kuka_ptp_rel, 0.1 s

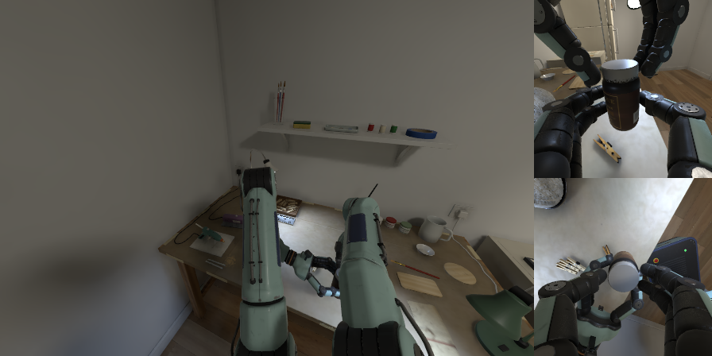R joints -78 78 -52 49 7 102 125, 419 371 180, 0 -1 -100, -41 -91 0, 53, tips 0 -38 177, 15 38 178, -15 37 178. L joints 63 28 -2 128 38 88 -107, 412 376 123, 66 -72 -21, -74 -68 0, 49, tips 0 35 176, 15 -36 178, -15 -36 178. Torso joints 418. Camera 5 85 785, 33 83 -45, 93 -38 0

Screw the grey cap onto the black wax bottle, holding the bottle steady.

R: GRIP(55.7)
L: GRIP(34.0)
